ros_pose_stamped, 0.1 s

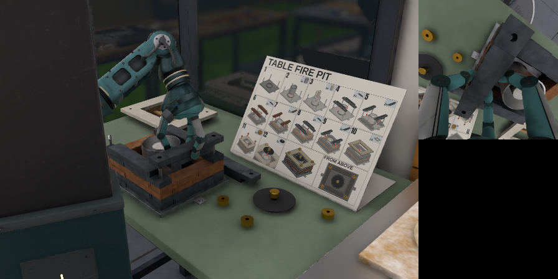R 115 -300 128, -1 0 -100, 91 41 -1, 39, tips 0 -35 152, 21 12 150, -21 12 150. Base. Camera -788 -65 603, 85 -28 -44, -32 -95 -2
pose: {position: {x: 0.1155, y: -0.3000, z: 0.1279}, orientation: {x: -0.543, y: -0.840, z: 0.003, w: 0.004}}
gripper: {position: 0.0393}
thumb: {thumb_x: 0.0000, thumb_y: -0.0349, thumb_z: 0.1525}
index: {index_x: 0.0212, index_y: 0.0122, index_z: 0.1501}
middle: {middle_x: -0.0212, middle_y: 0.0122, middle_z: 0.1504}
base: {forward: 0.0000, left: 0.0000, turn_left: 0.000}

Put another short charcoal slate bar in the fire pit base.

pose: {position: {x: 0.1154, y: -0.3001, z: 0.1235}, orientation: {x: -0.543, y: -0.840, z: 0.004, w: 0.004}}
gripper: {position: 0.0248}
thumb: {thumb_x: 0.0000, thumb_y: -0.0199, thumb_z: 0.1481}
index: {index_x: 0.0116, index_y: 0.0065, index_z: 0.1455}
middle: {middle_x: -0.0107, middle_y: 0.0065, middle_z: 0.1456}
base: {forward: -0.0001, left: 0.0000, turn_left: 0.000}
